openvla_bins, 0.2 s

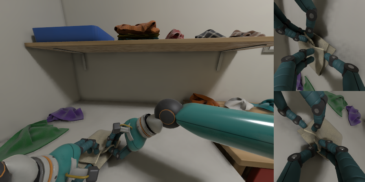R -86 192 319, -71 59 39, -22 -71 67, 0, tips 0 -9 146, 12 6 148, -12 5 147. L -143 209 278, 8 47 88, -9 88 -47, 24, tips 0 21 146, 12 -20 147, -12 -20 147. Base. Head 3 17. Camera 1085, 0 -96 -30

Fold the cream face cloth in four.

128 126 127 128 128 128 0 128 128 128 128 128 128 128 128 128 127 129 121 128 128 128 49 128 128 128 128 128 128 128 128 128 128 128 128 128 128
